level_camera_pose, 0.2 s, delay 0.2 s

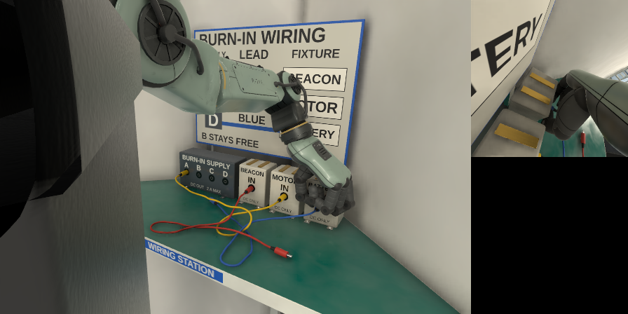R 182 287 574, -6 99 14, 78 13 -61, 6, tips 22 38 129, 24 74 131, 8 53 89, -14 48 79. Base. Camera 327, 1 28 96, 100 -2 0
R545572394494599514578513439006t500500500i500500500m500500500r500500500 B500500500

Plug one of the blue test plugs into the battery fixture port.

R545573393497598520582514444006r500500501
